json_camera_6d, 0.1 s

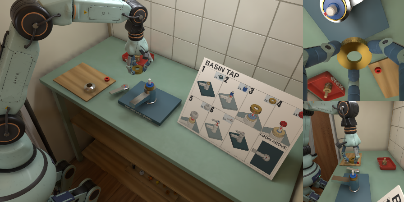R -60 -142 1074, 0 72 70, -100 -5 6, 40, tips 0 -27 146, 26 15 146, -23 14 146. Base. Camera 823, 0 -72 -69
{"arm": {"position": [-0.060, -0.142, 1.074], "rotation": [-0.076, 0.693, -0.717, -0.997, -0.052, 0.056], "gripper": 0.040, "thumb": [0.000, -0.027, 0.146], "index": [0.026, 0.015, 0.146], "middle": [-0.023, 0.014, 0.146]}, "base": [0.000, 0.000, 0.000]}

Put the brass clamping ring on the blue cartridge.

{"arm": {"position": [-0.022, -0.125, 1.055], "rotation": [0.089, 0.687, -0.721, -0.996, 0.063, -0.064], "gripper": 0.025, "thumb": [0.000, 0.004, 0.128], "index": [-0.012, -0.007, 0.119], "middle": [0.014, -0.007, 0.120]}, "base": [0.000, 0.000, 0.000]}
